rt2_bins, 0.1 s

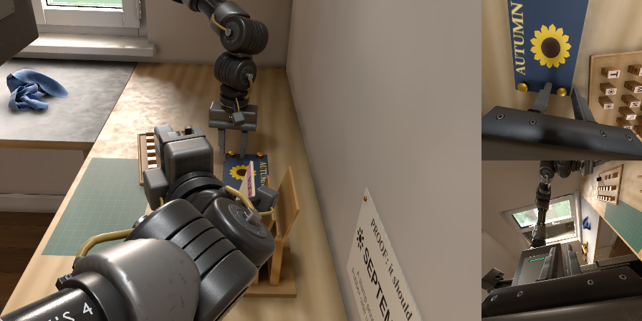R 392 -99 317, -40 92 0, 0 0 -100, 16. L 475 336 40, 0 0 -100, -100 9 0, 39. Base. Camera 484 -581 602, 1 84 -54, 100 1 4

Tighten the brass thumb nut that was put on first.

0 128 128 128 128 128 128 218 128 128 128 128 128 128 135 128 128 128
